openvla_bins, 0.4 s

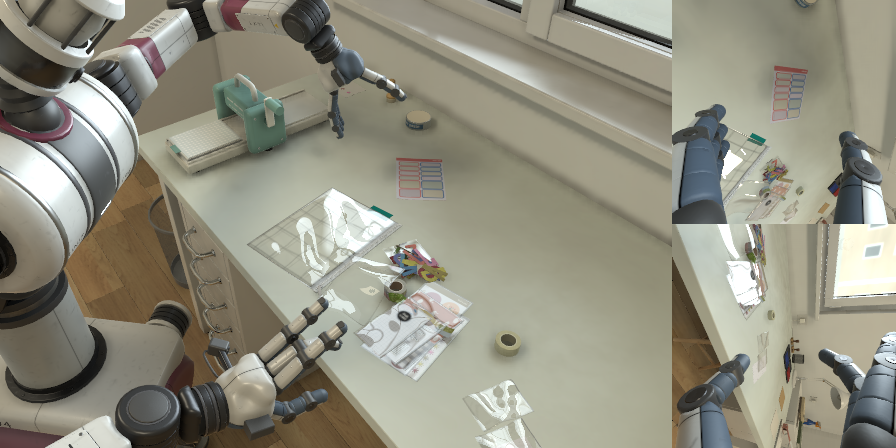R -17 197 819, 84 -14 52, 19 -82 -53, 80, tips 0 -49 145, 23 103 129, 0 48 147, -23 103 129. L 67 -237 1288, 53 65 54, 85 -38 -37, 126, tips 0 75 145, 23 -73 147, 0 -73 146, -23 -73 146. Camera 835, -3 -76 -65

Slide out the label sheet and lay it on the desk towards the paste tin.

128 128 128 128 128 128 161 128 128 128 128 128 128 128 128 128 128 128 128 119 123 123 128 128 128 255 128 128 128 128 128 128 128 128 128 128 128 128
